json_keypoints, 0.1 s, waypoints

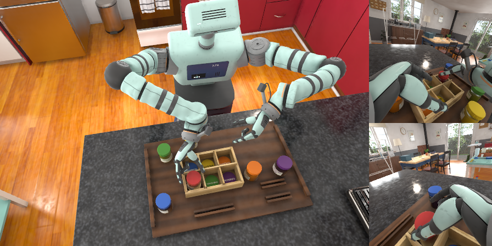R 643 -131 115, 74 28 -61, 35 -94 -1, 48, tips 12 -3 105, 12 79 106, 5 36 57. L 534 34 177, -16 -82 -55, -98 19 0, 37, tips 13 -5 106, 13 -73 107, 5 -36 61. Base. Camera 928 -144 856, -56 1 -83, 10 99 -5
{"right": {"points": [554.3, -165.2, 188.1, 630.9, -99.6, 114.9, 654.7, -162.9, 114.2], "thumb": [11.9, -2.7, 104.9], "index": [12.0, 78.9, 105.7], "middle": [5.4, 36.0, 57.4]}, "left": {"points": [553.4, 132.5, 243.4, 506.1, 39.9, 177.0, 562.1, 28.9, 177.0], "thumb": [12.6, -5.2, 106.2], "index": [12.7, -73.3, 107.2], "middle": [4.9, -36.5, 60.9]}, "base": [0.0, 0.0, 0.000]}

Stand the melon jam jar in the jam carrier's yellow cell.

{"right": {"points": [577.7, -207.7, 208.5, 644.8, -132.2, 135.2, 677.0, -192.3, 134.5], "thumb": [13.0, -2.6, 105.0], "index": [12.1, 80.0, 105.5], "middle": [5.4, 36.6, 61.8]}, "left": {"points": [534.4, 89.4, 235.3, 488.0, -4.7, 170.2, 545.4, -14.8, 170.0], "thumb": [12.7, -2.1, 105.2], "index": [12.8, -76.6, 106.1], "middle": [5.4, -36.6, 62.2]}}
